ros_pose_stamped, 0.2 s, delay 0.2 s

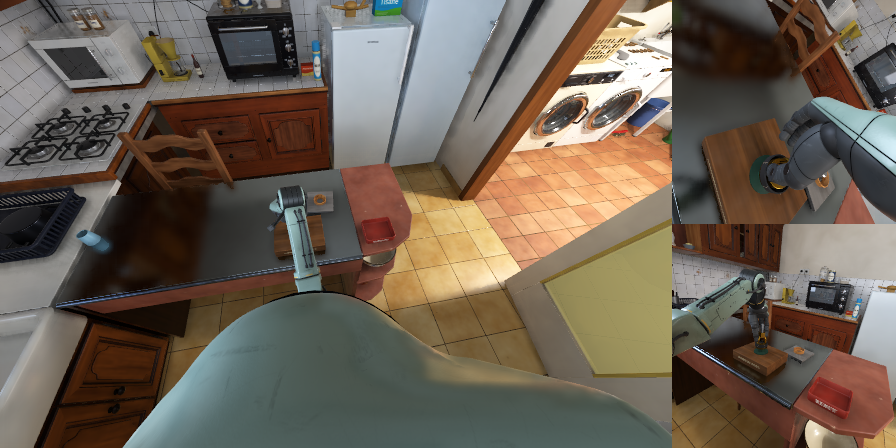R 651 48 112, -1 -17 -99, 86 50 -9, 47, tips 23 24 148, 27 90 150, 5 91 150, -16 91 146. Camera 100 -16 853, 55 -13 -82, -23 -97 0
pose: {position: {x: 0.6513, y: 0.0485, z: 0.1120}, orientation: {x: 0.495, y: 0.865, z: -0.077, w: 0.039}}
gripper: {position: 0.0471}
thumb: {thumb_x: 0.0231, thumb_y: 0.0242, thumb_z: 0.1483}
index: {index_x: 0.0268, index_y: 0.0903, index_z: 0.1497}
middle: {middle_x: 0.0051, middle_y: 0.0907, middle_z: 0.1499}
ring: {ring_x: -0.0161, ring_y: 0.0913, ring_z: 0.1455}

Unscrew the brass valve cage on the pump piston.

pose: {position: {x: 0.6617, y: 0.0136, z: 0.1135}, orientation: {x: 0.556, y: 0.829, z: 0.010, w: -0.055}}
gripper: {position: 0.0527}
thumb: {thumb_x: 0.0203, thumb_y: 0.0185, thumb_z: 0.1493}
index: {index_x: 0.0268, index_y: 0.0904, index_z: 0.1497}
middle: {middle_x: 0.0051, middle_y: 0.0912, middle_z: 0.1499}
ring: {ring_x: -0.0161, ring_y: 0.0910, ring_z: 0.1455}
